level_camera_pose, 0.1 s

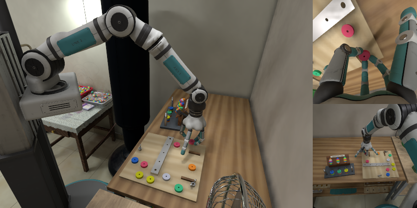R 179 556 679, 0 100 0, 97 0 -25, 25, tips 0 -21 146, 106 -34 135, 11 15 146, -12 17 146, -104 -34 137. Camera 612, 0 46 89, 100 -1 0
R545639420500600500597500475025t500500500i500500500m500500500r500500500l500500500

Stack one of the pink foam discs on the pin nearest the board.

R541627428500600500597500475010t500503498i494502505m498497498r502498499l503501503
